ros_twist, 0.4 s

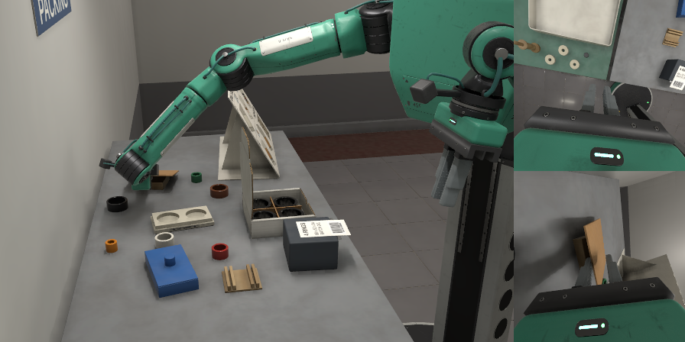R 538 -701 864, -55 -72 -43, -26 -34 90, 26. L 562 298 1151, 19 -10 -98, -47 -88 0, 15. Base. Camera 1223 722 1494, -56 -74 -38, -79 61 -2

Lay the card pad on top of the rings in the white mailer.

right_twist: {linear: {x: -0.002, y: -0.001, z: 0.008}, angular: {x: -0.04, y: 0.03, z: 0.01}}
right_gripper: {position: 0.026}
left_twist: {linear: {x: 0.000, y: 0.000, z: 0.000}, angular: {x: 0.00, y: 0.00, z: 0.00}}
left_gripper: {position: 0.015}
cmd_vel: {linear: {x: 0.000, y: 0.000}, angular: {z: 0.000}}
